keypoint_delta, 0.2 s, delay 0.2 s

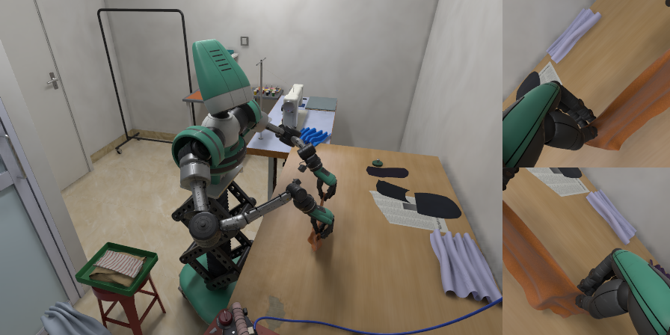R 254 805 888, 2 100 0, 100 -2 3, 0, tips 14 35 125, 21 50 125, 4 51 126, -13 48 122, -28 49 110. L 314 803 1101, 0 100 0, -88 1 47, 0, tips 16 -36 125, 23 -51 126, 5 -51 127, -12 -47 122, -28 -49 110. Base. Camera 1731, -1 51 86, 100 1 0

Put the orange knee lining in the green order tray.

R498493500500501500500501500t502520493i498487495m500494497r500499500l500500500 L498494500500499501500499501t501480492i497512495m500509495r500500500l500500500 B500500500
